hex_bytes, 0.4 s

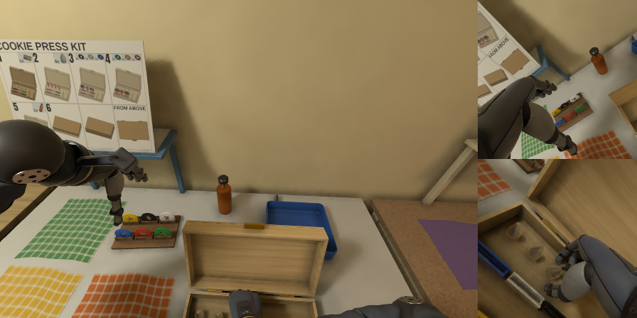R -2 666 165, 0 100 0, -15 0 99, 26, tips 15 18 125, 15 76 126, 6 43 74, -10 41 65, -21 39 59. L -232 336 297, 0 100 0, -3 0 -100, 96, tips 15 12 123, 21 -106 124, 4 -106 125, -12 -107 122, -28 -104 102. Base. Head 1 38. Camera 689, 0 62 79, 100 0 0

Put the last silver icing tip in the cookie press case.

7FE7FE74A800800800B9C8008008008008008008008008008007F4808800800800800800800800800800000800800800800800800800800800800800800800800800800800800800800
